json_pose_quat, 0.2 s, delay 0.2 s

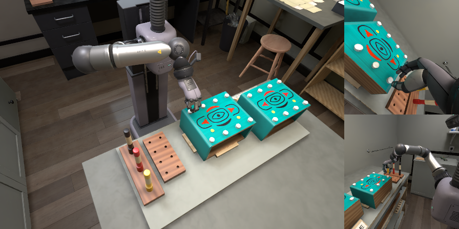R 470 -82 188, -1 0 -100, 100 0 -1, 19, tips 13 24 105, 20 55 105, 5 55 105, -8 34 55. Base. Camera 800 -374 708, -50 33 -80, 49 87 4
{"arm": {"position": [0.470, -0.082, 0.188], "rotation": [0.001, -0.706, -0.708, 0.004], "gripper": 0.019, "thumb": [0.013, 0.024, 0.105], "index": [0.020, 0.055, 0.105], "middle": [0.005, 0.055, 0.105], "ring": [-0.008, 0.034, 0.055]}, "base": [0.000, 0.000, 0.000]}

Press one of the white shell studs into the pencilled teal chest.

{"arm": {"position": [0.470, -0.081, 0.188], "gripper": 0.024, "thumb": [0.044, 0.044, 0.097], "index": [0.022, 0.087, 0.102], "middle": [0.006, 0.076, 0.109], "ring": [-0.009, 0.036, 0.071]}}
